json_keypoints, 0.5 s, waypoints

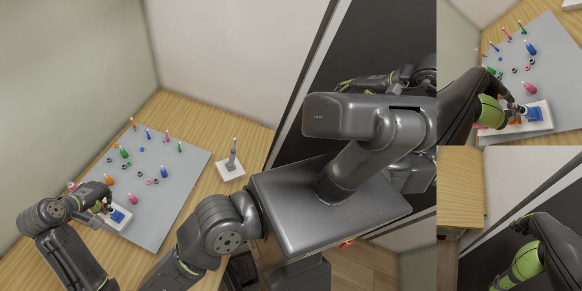R 284 -318 350, 1 0 -100, 96 29 0, 96, tips 15 -12 123, 21 106 124, 4 106 125, -13 107 122, -28 104 102. L 253 509 168, 1 0 -100, -87 50 0, 1, tips 15 -36 124, 16 -58 125, 6 -45 63, -10 -43 55, -22 -42 51. Base. Camera -83 285 848, 54 -22 -81, -31 -95 5
{"right": {"points": [283.0, -317.2, 470.5, 228.2, -334.5, 350.2, 339.2, -300.8, 350.7], "thumb": [15.0, -12.0, 123.1], "index": [21.1, 105.7, 124.2], "middle": [4.0, 106.3, 125.3], "ring": [-12.5, 106.7, 121.6], "little": [-28.1, 104.4, 102.2]}, "left": {"points": [252.0, 508.2, 288.2, 243.9, 513.8, 168.2, 261.7, 503.6, 168.3], "thumb": [15.1, -35.9, 124.1], "index": [16.0, -58.2, 124.9], "middle": [6.4, -44.8, 62.5], "ring": [-10.1, -43.2, 55.5], "little": [-21.9, -42.1, 50.8]}, "base": [0.0, 0.0, 0.000]}

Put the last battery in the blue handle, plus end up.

{"right": {"points": [283.0, -317.0, 470.5, 228.2, -334.3, 350.3, 339.2, -300.7, 350.8]}, "left": {"points": [252.1, 508.6, 274.7, 244.1, 514.0, 154.6, 261.5, 504.1, 154.7], "thumb": [16.7, -46.8, 120.9], "index": [17.6, -47.9, 121.2], "middle": [6.4, -44.8, 62.4], "ring": [-10.2, -43.5, 55.3], "little": [-21.5, -42.1, 50.8]}}
